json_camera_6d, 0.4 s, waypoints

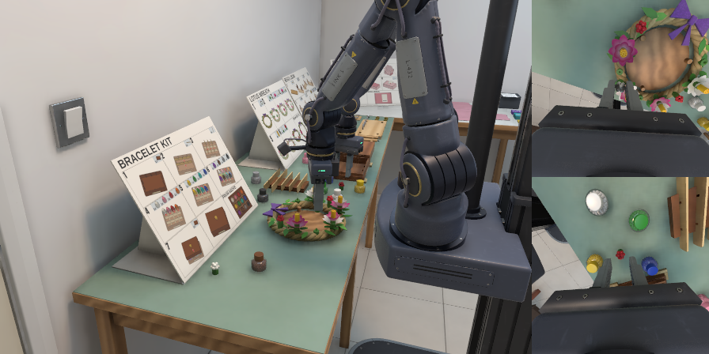R 246 -17 1372, 0 93 36, -82 -20 53, 30. L 129 65 1051, 1 93 36, 3 -36 93, 18. Base. Camera 549, -1 -93 -36
{"right": {"position": [0.246, -0.017, 1.372], "rotation": [-0.567, 0.299, -0.767, -0.823, -0.202, 0.530], "gripper": 0.030}, "left": {"position": [0.129, 0.065, 1.051], "rotation": [-1.000, -0.003, 0.027, 0.026, -0.363, 0.931], "gripper": 0.018}, "base": [0.000, 0.000, 0.000]}

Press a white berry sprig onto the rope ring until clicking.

{"right": {"position": [0.246, -0.017, 1.372], "rotation": [-0.568, 0.299, -0.767, -0.823, -0.202, 0.531], "gripper": 0.030}, "left": {"position": [0.128, 0.091, 1.060], "rotation": [-1.000, -0.003, 0.027, 0.027, -0.363, 0.931], "gripper": 0.000}, "base": [0.000, 0.000, 0.000]}
